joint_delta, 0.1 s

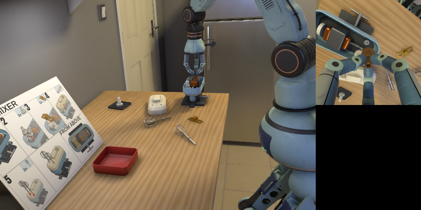R joints 46 16 112 8 46 -130, 296 -312 170, 0 -1 -100, 18 98 -1, 8, tips 0 -12 146, 10 6 147, -10 6 147. Torso joints 272. Base. Camera 327 1018 550, 10 -92 -37, -99 -8 -7

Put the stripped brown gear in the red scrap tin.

R455486509493502549492t500508496i489494494m511494494 B500500500
